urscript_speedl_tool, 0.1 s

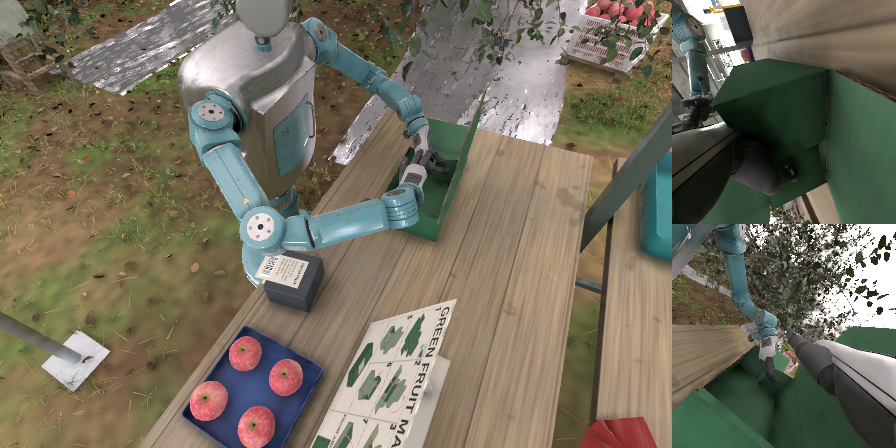R 160 671 645, 20 89 42, 39 -46 80, 29, tips 56 104 74, 27 143 97, 4 153 103. L 285 755 808, 78 49 -40, 45 1 89, 0, tips 16 -38 124, 20 -50 125, 8 -49 125. Base. Camera 810, -5 78 63, 100 6 0

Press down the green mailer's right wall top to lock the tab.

speedl(in_tool([0.007, -0.084, 0.140, 0.00, 0.00, 0.00]), a=5) # right
rq_move(177) # right
set_thumb([0.000, 0.000, 0.000]) # right
set_index([0.000, 0.000, 0.000]) # right
set_middle([0.000, 0.000, 0.000]) # right
speedl(in_tool([0.000, 0.000, 0.000, 0.00, 0.00, 0.00]), a=5) # left
rq_move(255) # left
set_thumb([0.000, 0.000, 0.000]) # left
set_index([0.000, 0.000, 0.000]) # left
set_middle([0.000, 0.000, 0.000]) # left
set_base([0.000, 0.000, 0.00])
